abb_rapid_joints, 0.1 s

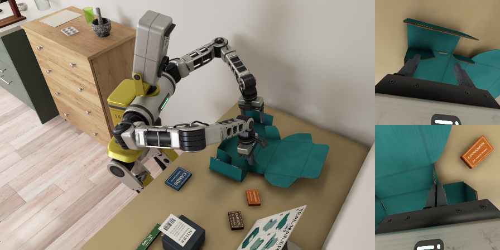R joints 111 10 -120 85 -82 65 -97, 517 -31 76, 27 -5 -96, -20 -98 0, 2. L joints 107 54 -109 108 -91 72 -47, 474 227 95, 24 -5 -97, 95 -20 24, 82. Torso joints 306. Base. Camera 568 -917 1082, -27 69 -68, 94 33 -3
T_ROB_R: MoveAbsJ [111.1,9.8,-119.8,84.7,-81.8,64.9,-97.2], vmax, fine, tool0;
T_ROB_R: g_MoveTo 1.9;
T_ROB_L: MoveAbsJ [107.4,53.7,-108.6,108.1,-91.1,72.4,-47.4], vmax, fine, tool0;
T_ROB_L: g_MoveTo 82.3;
Set_torso [305.7];
Set_base [0.0,0.0,0.0];

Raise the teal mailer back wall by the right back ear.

T_ROB_R: MoveAbsJ [115.8,7.5,-125.0,94.5,-91.8,60.1,-82.3], vmax, fine, tool0;
T_ROB_R: g_MoveTo 0.2;
T_ROB_L: MoveAbsJ [107.1,53.7,-108.8,108.2,-91.6,71.9,-46.8], vmax, fine, tool0;
T_ROB_L: g_MoveTo 82.6;
Set_torso [304.7];
